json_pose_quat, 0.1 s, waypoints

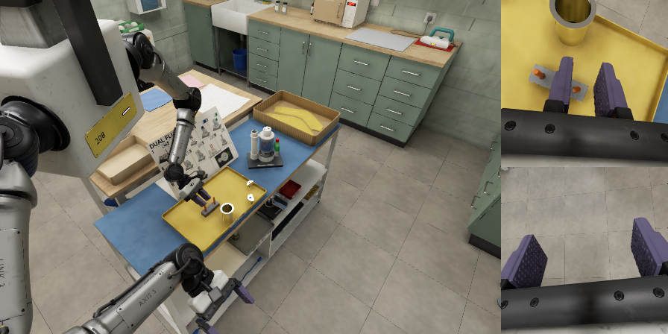R 472 -312 324, 75 -34 -57, -41 -91 0, 94. L 217 174 103, 75 -19 -63, -23 -97 1, 26. Base. Camera 552 -516 1012, -14 71 -69, 98 19 0
{"right": {"position": [0.472, -0.312, 0.324], "rotation": [0.098, 0.867, -0.188, 0.452], "gripper": 0.094}, "left": {"position": [0.217, 0.174, 0.103], "rotation": [0.053, 0.896, -0.105, 0.427], "gripper": 0.026}, "base": [0.000, 0.000, 0.000]}

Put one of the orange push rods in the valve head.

{"right": {"position": [0.472, -0.312, 0.323], "rotation": [0.099, 0.866, -0.188, 0.453]}, "left": {"position": [0.216, 0.177, 0.089], "rotation": [0.053, 0.896, -0.110, 0.427]}, "base": [0.000, 0.000, -0.001]}
